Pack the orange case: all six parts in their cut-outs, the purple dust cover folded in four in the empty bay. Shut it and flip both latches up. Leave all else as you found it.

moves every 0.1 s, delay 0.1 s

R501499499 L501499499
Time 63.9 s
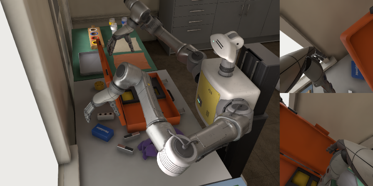C538 R478654537500600500402500482104t509490633i525612635m507613635r489613631e524648612 L463674435500600500598500518104t509510633i525388635m506387635r489387631e532653366

R501498499 L501498499
R502494499e498496499 L501494499e499496501
R502488499e499490499 L502489500e499490500
R502483499e499484499 L502483500e499485500
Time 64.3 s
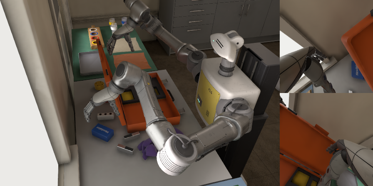C538 R478653537500600500402500482104t509490633i525612635m507613635r489613631e524648612 L463673435500600500598500518104t509510633i525388635m506387635r489387631e532652366

R502479500e498481499 L502479499e499482501
R501474500e498478498 L501475499e499478501
R501472499e497477497 L501473499e499477502
R501475499e497479497 L501475499e499479501
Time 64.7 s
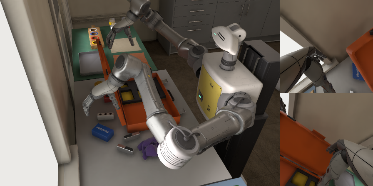C538 R478643537500600500402500482104t509490633i525612635m507613635r489613631e524639612 L463663435500600500598500518104t509510633i525388635m506387635r489387631e532643366

R501478499e498480499 L501477499e499480501
R501479499e498480499 L502479499e499480500
R502476499e498478499 L502476499e499478501
R502475499e498478499 L501475499e499478501
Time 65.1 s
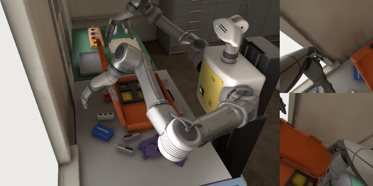C538 R478635537500600500402500482104t509490633i525612635m507613635r489613631e524630612 L463655435500600500598500518104t509510633i525388635m506387635r489387631e532634367

R502476499e499478499 L501476499e499478501
R501479499e499480499 L502479500e499480501
R501480499e498481499 L502480499e499482501
R502478499e498481499 L501479499e499481501
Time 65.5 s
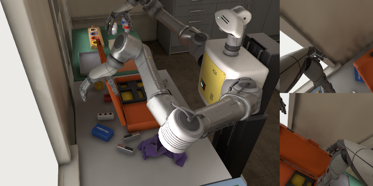C538 R478624537500600500402500482104t509490633i525612635m507613635r489613631e524620612 L464644435500600500598500518104t509510633i525388635m506387635r489387631e532624367

R502479499e498481499 L501479499e499481501
R502479499e498481499 L502479499e499481501
R501479499e498480499 L502479500e499481501
R501478499e499480499 L501479499e499480501
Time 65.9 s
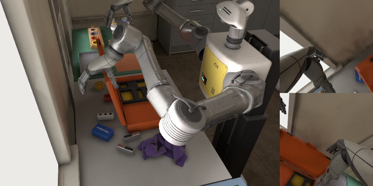C538 R478616537500600500402500482104t509490633i525612635m507613635r489613631e524612612 L463636435500600500598500518104t509510633i525388635m506387635r489387631e532616367

R502480500e498482499 L501480499e499482501
R502480500e498482499 L502480499e499482500
R501478499e498479499 L502478500e499480501
R502477499e498478499 L501477499e499479501
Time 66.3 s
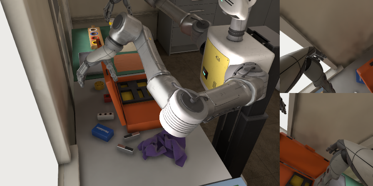C538 R478607537500600500402500482104t509490633i525612635m507613635r489613631e524603612 L463627435500600500598500518104t509510633i525388635m506387635r489387631e532607367

R502479499e499479500 L501479499e499480500
R502484499e500482501 L502484499e499483499
R501489499e499489500 L502490499e499490500
Le499496501
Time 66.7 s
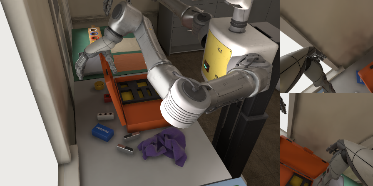C538 R478600537500600500402500482104t509490633i525612635m507613635r489613631e524594612 L463620435500600500598500518104t509510633i525388635m506387635r489387631e532598366

hold
hold
hold
hold
L501505499501501500500
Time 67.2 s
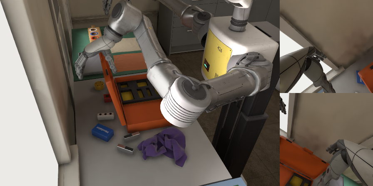C538 R477599537500600500402500482104t509490633i525612635m507613635r489613631e524593612 L463619435500600500598500518104t509510633i525388635m506387635r489387631e532597366

L500513499503503500500
L498527498505506500500
L496539497506509499500
L495549497508511499500
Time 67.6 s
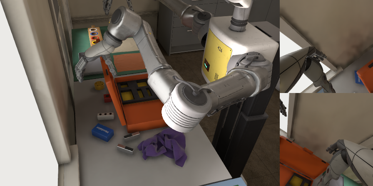C538 R478599537500600500402500482104t509490633i525612635m507613635r489613631e524593612 L463625435500600503599499514104t509510633i525388635m506387635r489387631e533602364

L495554497509512499500
L495556497510512499500
L494556497510512499500
L494557498510512499500e512539492
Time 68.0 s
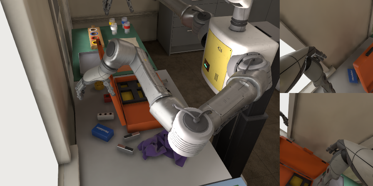C538 R478599537500600500402500482104t509490633i525612635m507613635r489613631e524593612 L460644435504599513600496499104t509510633i525388635m506387635r489387631e537619358

L494557498510512499500
L494557497509512499500
L494557497509512499500
L493557498510512499500
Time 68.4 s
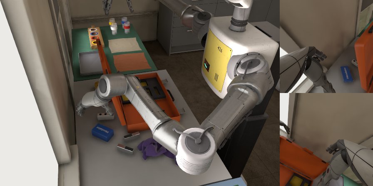C538 R478599537500600500402500482104t509490633i525612635m507613635r489613631e524593612 L457671435511596526597495478104t509510633i525388635m506387635r489387631e542635355

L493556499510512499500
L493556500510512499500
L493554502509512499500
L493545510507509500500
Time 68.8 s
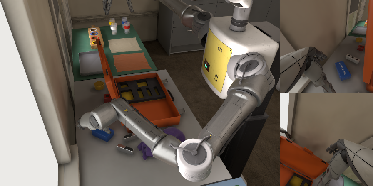C538 R478599537500600500402500482104t509490633i525612635m507613635r489613631e524593612 L454695435519591537591497460104t509510633i525388635m506387635r489387631e543648358

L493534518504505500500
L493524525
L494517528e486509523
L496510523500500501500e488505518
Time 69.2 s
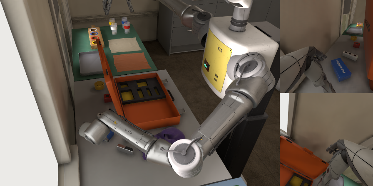C538 R478599537500600500402500482104t509490633i525612635m507613635r489613631e524593612 L451711442524588541587500451104t509510633i525388635m506387635r489387631e539658368

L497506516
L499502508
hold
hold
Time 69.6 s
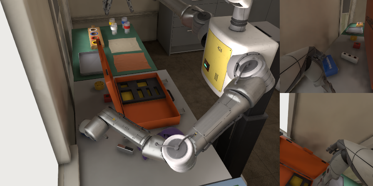C538 R478599537500600500402500482104t509490633i525612635m507613635r489613631e524593612 L449715450523588541587500451104t509510633i525388635m506387635r489387631e536659373

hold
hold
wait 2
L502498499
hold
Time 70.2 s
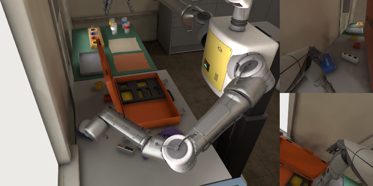C538 R478599537500600500402500482104t509490633i525612635m507613635r489613631e524593612 L449715450523588541587500451104t509510633i525388635m506387635r489387631e536659373

hold
hold
L498499502499500501500
L493499504498500501500
L486499508496500502500
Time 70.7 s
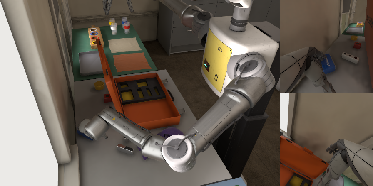C538 R478599537500600500402500482104t509490633i525612635m507613635r489613631e524593612 L449715450523588541587500451104t509510633i525388635m506387635r489387631e536659373

L480499512494500503500
L477499513494500504500
L478498512494500504500
L483498509495500503500
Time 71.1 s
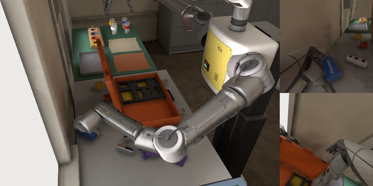C538 R478599537500600500402500482104t509490633i525612635m507613635r489613631e524593612 L439715454519592534587500451104t509510633i525388635m506387635r489387631e529657381

L490498506497500502500
L496498503498500502500
L500499500
hold
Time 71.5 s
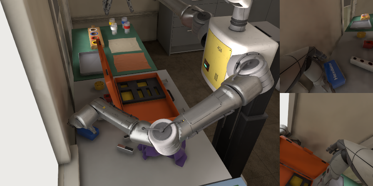C538 R478599537500600500402500482104t509490633i525612635m507613635r489613631e524593612 L435715457517594529587500450104t509510633i525388635m506387635r489387631e525656387

hold
L502502503
L503505508
L503510513501501500500
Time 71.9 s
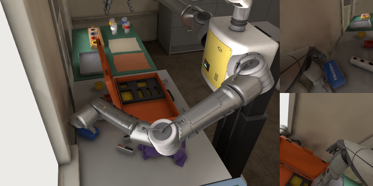C538 R478599537500600500402500482104t509490633i525612635m507613635r489613631e524593612 L435715457517594529587500450104t509510633i525388635m506387635r489387631e525656388

L504514515
L503517511
L502516506
L502514501
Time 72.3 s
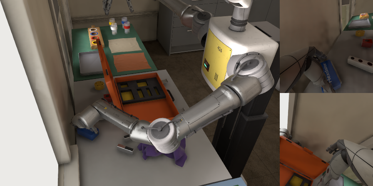C538 R478599537500600500402500482104t509490633i525612635m507613635r489613631e524593612 L435721463517594530586500450104t509510633i525388635m506387635r489387631e525659392

L502510500
L502506499
hold
hold
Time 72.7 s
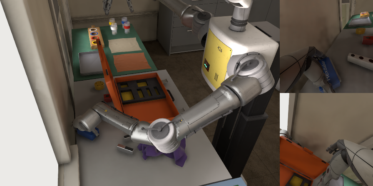C538 R478599537500600500402500482104t509490633i525612635m507613635r489613631e524593612 L436726463517594530586500450104t509511633i525387635m506387635r489387631e525662394

L501499500t500498501
Li500502501m500502500r500502500
Lt500499501i500505501m500505500r500505500
Li500504500
Li500499500m500505500r500505500
Lm500505500r500505500
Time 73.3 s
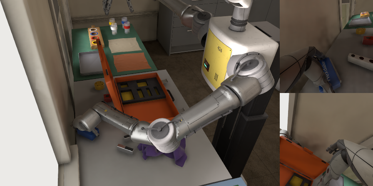C538 R478599537500600500402500482104t509490633i525612635m507613635r489613631e524593612 L435726463517594530586500450104t508514631i525390636m506392635r489391631e525662395

Lm500505500r500505500
Lt500495502m500501500r500502500
Lt500480505i499509502m500505500r500503501
Lt501462505i499519504m500510500r500505501
Lt501450502i499526504m500515500r500508501
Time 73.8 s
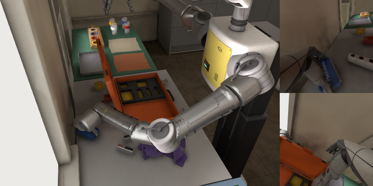C538 R478599537500600500402500482104t509490633i525612635m507613635r489613631e524593612 L435726463517594530586500450103t509512633i525390636m506394635r489394631e525662395

Lt501452502m500515500
Lt501453502i498526504
Lt500454501r500508501
Lt500454501
Lt500453501i498524503
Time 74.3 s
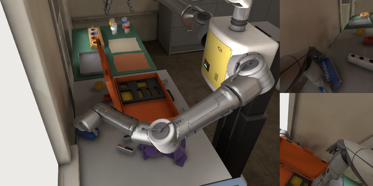C538 R478599537500600500402500482104t509490633i525612635m507613635r489613631e524593612 L435726463517594530587501450098t509508634i525392636m507396635r489395632e525662394

L502499499t500454501
L502493499t500454501
L502486498t500454501
L503476492499499500500t500454501e498487488
L506469484499498501500t499454501e502485478
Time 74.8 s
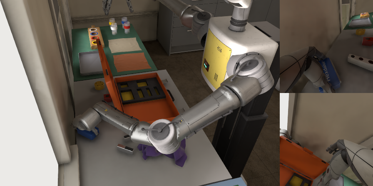C538 R477599537500600500402500482104t509490633i525612635m507613635r489613631e524593612 L436723463517594530587500450098t509508633i525393636m506396636r489396632e525661393

L509468472499496502500t499454501e508487469
L510471463499495503500t499454501e514490465
L511475459499495503500t499454501e517491465
L513476459499495503500t499454501e518491466
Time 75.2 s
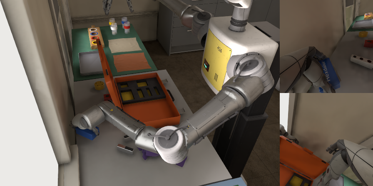C538 R478599537500600500402500482104t509490633i525612635m507613635r489613631e524593612 L439712450512595529590503456097t509508633i525393636m506397636r489396632e530656380

L517477463498495502500t499454501e521492467
L524479467498496502500t499454501e524493467
L537485479500501501500t498454501e526494469
L550491491501507499500t498454501r501506500e527494471
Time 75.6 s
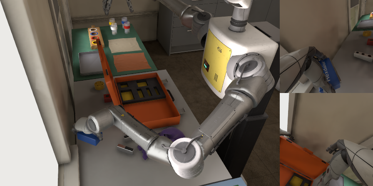C538 R477599537500600500402500482104t509490633i525612635m507613635r489613631e524593612 L446703436506596527592506461097t509508633i525393636m506397636r489396632e540653364

L556495501501510498500t498454501e526495475
L557497505500511498500t498454501e524497479
L557499510500510498500t498454501r500507500e522498482
L556499513501510498500t498454501e520498485
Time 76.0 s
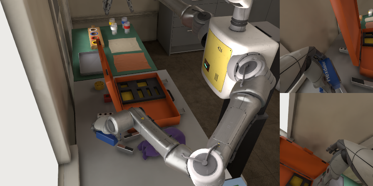C538 R478599537500600500402500482104t509490633i525612635m507613635r489613631e524593612 L470702436511596527586505450097t509508633i525393636m506397636r489396632e552652353

L555498517501511498500t498454501e516499489
L554498520501511498500t497454501e513501493
L552498525501510498500t497454501r501507501e508503497
R502499500 L550498529500510498500t497454501
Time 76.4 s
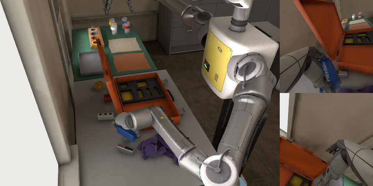C538 R478599537500600500402500482104t509490633i525612635m507613635r489613631e524593612 L490702442515595526579504439097t509508633i525393636m506397636r489396631e561653347

L545499535500511498500t497454501
L538499542501512498500t497454501
L527498549501512498500t497454501r500506500
L517497555500511498500t497454501
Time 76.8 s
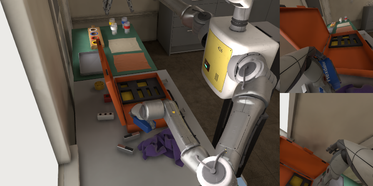C538 R478599537500600500402500482104t509490633i525612635m507613635r489613631e524593612 L510703459522595523568503426097t509509633i525393636m506397636r489397632e560657350

L507498557500511498500t497454501
L500498557500510498500t496454501r501507500
L497500556500510499500t496454501
L496504553501510499500t496455501
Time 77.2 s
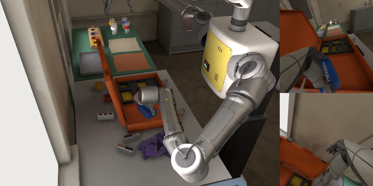C538 R478599537500600500402500482104t509490633i525612635m507613635r489613631e524593612 L512703480527594519557500418097t509509633i525393636m506397636r489396632e544663366

L497515540501507500500t496455501
L498526525t496455501
L499533511501501501500t496455501r500507501
L500534502t496455501
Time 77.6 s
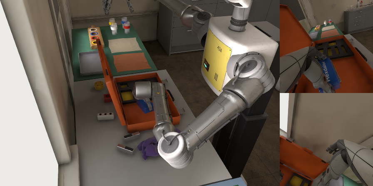C538 R478599537500600500402500482104t509490633i525612635m507613635r489613631e524593612 L511712499531594516548500412097t509509633i525393637m506397636r489397631e535668383

L501528499t496455501
L501519498t496455501
L501508499t495455501m501512499
L501501499t495455501
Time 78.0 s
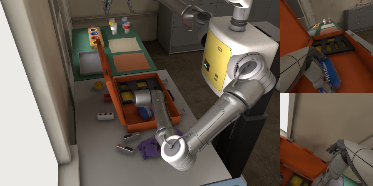C538 R478599537500600500402500482104t509490633i525612635m507613635r489613631e524593612 L510723499530594517548500412097t509509633i525394637m506397636r489397632e538674385

Lt495455501
Lt495455501
Lt495455501
L501499499t495455501
L501502499t495455501
L501503499t495455501
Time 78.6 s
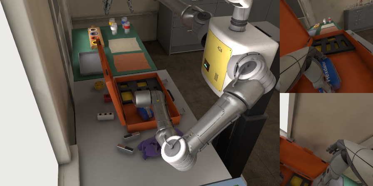C538 R478599537500600500402500482104t509490633i525612635m507613635r489613631e524593612 L510723499530594517548501412097t509509633i525394637m507397636r489397632e538675385

L501502499t495455501
L502502499t495455501
L501498499500500500500t495455502
L501497499499500500500t494455502
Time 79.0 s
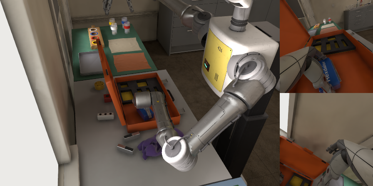C538 R478599537500600500402500482104t509490633i525612635m507613635r489613631e524593612 L510724499530594518548501412097t509509633i526393637m507397636r489397632e539676385

L501498500t494455502
Lt494455502i498522503
Lt494455502m500512500
Lt494455502
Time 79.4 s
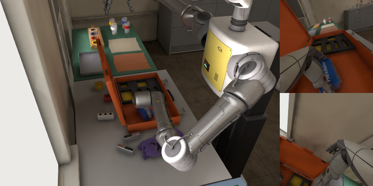C538 R478599537500600500402500482104t509490633i525612635m507613635r489613631e524593612 L510724499530594517548501412098t509510633i526394637m507397636r489397632e539675385

Lt495457502i498519503m500511500r501506500
L502500499499500500500t497480503i499510502m500505500r500503500
Lt500501500i500499500m500500499r499500500
Lm500499500r500499500
hold
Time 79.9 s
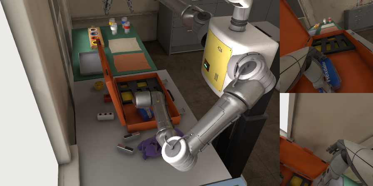C538 R478599537500600500402500482104t509490633i525612635m507613635r489613631e524593612 L510724499530594517548501412099t509510633i526394637m507397636r489397632e539676385

Lt500498501i500501500m500499500r500499500
Lt500499500m500499500r500498500
Lm500498500r500497500
Lr500498500
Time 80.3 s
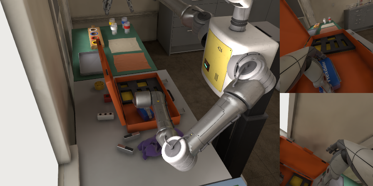C538 R478599537500600500402500482104t509490633i525612635m507613635r489613631e524593612 L511724499530594517548500412104t508514631i526393636m507395636r489395632e539675385

Lt500497501
hold
hold
hold
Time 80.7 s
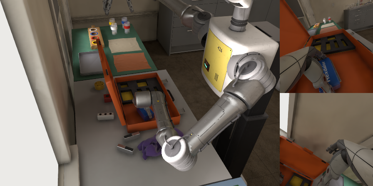C538 R478599537500600500402500482104t509490633i525612635m507613635r489613631e524593612 L511724499530594516548500412103t508513632i526394636m507393636r489393632e539675385

L501494500
L501487499
L500476498
L499468497i500498500m500498500r500498500
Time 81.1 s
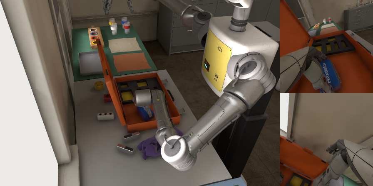C538 R478599537500600500402500482104t509490633i525612635m507613635r489613631e524593612 L511721499530594517548500412103t508512632i526394636m507393636r489393632e538674385

L496470495498500504500t500499500i500496499m500494499r500495500
L494478493495500508500t500499501i499496499r500495500
L494486493493500512500t500499501i499497499
L494492493492500514500i499498499
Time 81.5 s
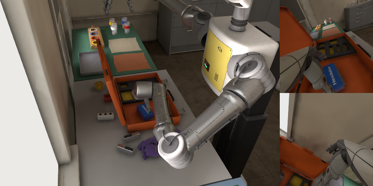C538 R478599537500600500402500482104t509490633i525612635m507613635r489613631e524593612 L508710496522597512548500412104t509511632i525390635m507388635r489388632e535668383

L494495493492500514500
L495497493493500512500
L496498494495500509500i500499500
L498499496496500506500
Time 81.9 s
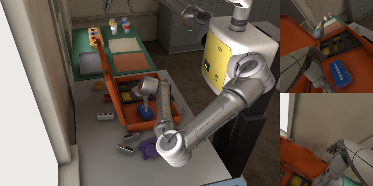C538 R478599537500600500402500482104t509490633i525612635m507613635r489613631e524593612 L504709493504600502548499413104t509511633i524388635m507387635r489388632e533667384

L499499498
Lr500499499
L501499499
hold
L502500499
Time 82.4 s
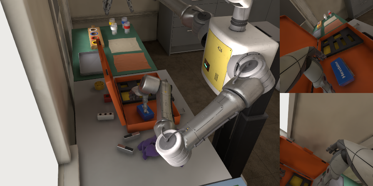C538 R478599537500600500402500482104t509490633i525612635m507613635r489613631e524593612 L503709492500600499548499413104t509511633i525388635m507387635r489387631e533666384

L504502501
L507505504501501500500
L513510508
L517515511500501501500
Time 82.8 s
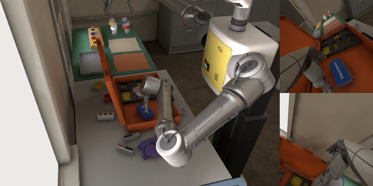C538 R478599537500600500402500482104t509490633i525612635m507613635r489613631e524593612 L505710493500600499548499412104t509511633i525388635m507387635r489387631e533668385

L516518510500501501500
L513518508501501500500
L509518504501501500500
L505516502
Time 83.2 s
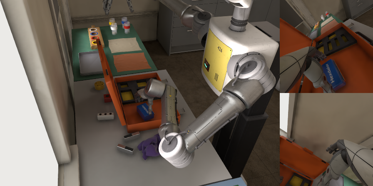C538 R478599537500600500402500482104t509490633i525612635m507613635r489613631e524593612 L511718498500600500546500411104t509511633i525388635m507387635r489387631e536675388

L502514501
L502510500
L501505499
L501501499
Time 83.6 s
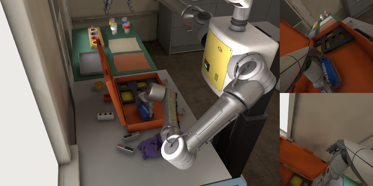C538 R478599537500600500402500482104t509490633i525612635m507613635r489613631e524593612 L512724498500600500546500411104t509511633i525388635m507387635r489387631e539678389

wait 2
Lt501494501i500503500m499504500r500505500
Lt501492501i500505500m499506500r500506500
Lt501496501i500505500r500506500
Lt500500501i500501500m500506500r500506500
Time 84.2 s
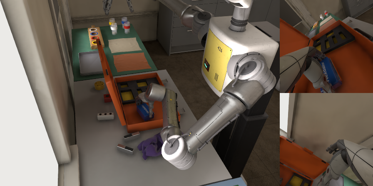C538 R478599537500600500402500482104t509490633i525612635m507613635r489613631e524593612 L512724498500600500546500411100t509507633i524391635m506391635r489391631e539679389

Lt500491502i500505502m500503501r500506500
Lt501470502i500515503m500507501r500504501
Lt503451499i499524502m500511500r500506501
Lt503446498i499527502m500513500r500507501
